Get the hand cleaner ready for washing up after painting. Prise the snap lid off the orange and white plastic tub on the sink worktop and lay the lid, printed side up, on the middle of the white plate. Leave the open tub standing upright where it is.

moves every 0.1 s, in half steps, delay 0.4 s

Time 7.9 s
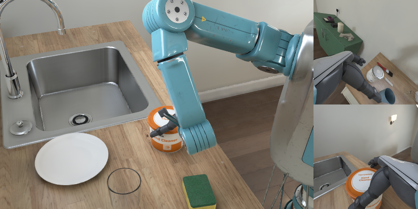C538 R511668448442564550557488581096t515478618i521614620m504614621e509586439 L598615319423548543528465589096t515512623i521394624m504394625e684642331

R500496500494500504500t500507502i500494503
R500494500494500504500t500508503i500494503m500494503
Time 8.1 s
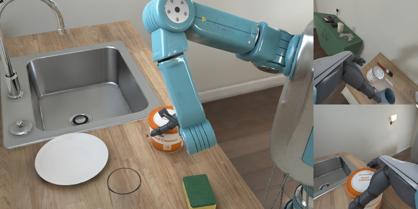C538 R511668448442564550557488581096t515480619i521609622m504613622e509586439 L598615319423548543528465589096t515512623i521394624m504394625e684642331

R500492500494500504500t500506502i500496502m500494502
R500492500t501508502i500495501m500492502
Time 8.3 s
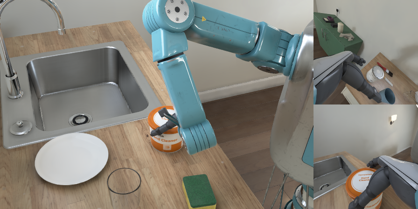C538 R511668449441564550557489581096t516480618i521610621m504613621e509586439 L598615319423548543528465589096t515512623i521394624m504394625e684642331

R499490502497500503500t502512504i500492504m500487504
R501488503t503512504i500492503m501486504
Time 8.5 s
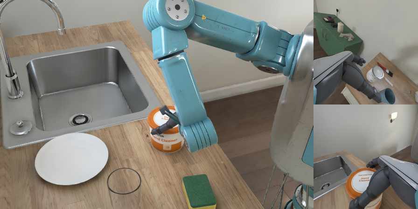C538 R511667448440564548557492582096t515484620i521605623m504612622e509585440 L598615319423548543528465589096t515512623i521394624m504394625e684642331

R502484501t503513504i500493503m501485504
R501480498501500498500t501515504i500494502m502486502
